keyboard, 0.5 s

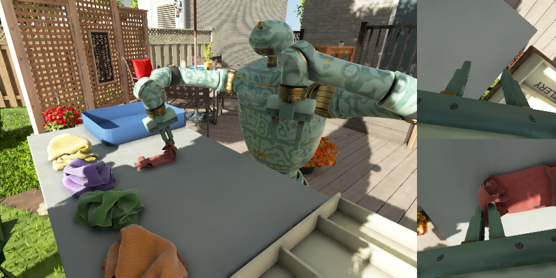R -142 365 823, 26 95 16, -83 31 -47, 8. L 208 260 591, 0 100 0, 86 0 -51, 50. Base. Camera 1232, 0 39 92, 100 -1 0

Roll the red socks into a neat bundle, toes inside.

R> a22 f19 s14 i3 q4 l5 x3
